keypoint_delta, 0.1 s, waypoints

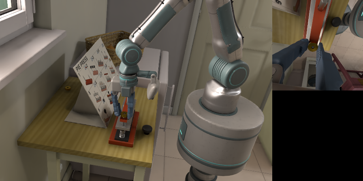R 33 565 851, 9 100 -1, 98 -9 -18, 28. Base. Camera 710, 5 47 88, 99 -11 0

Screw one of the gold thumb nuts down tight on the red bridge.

R500500499513499507463501462 B500500500
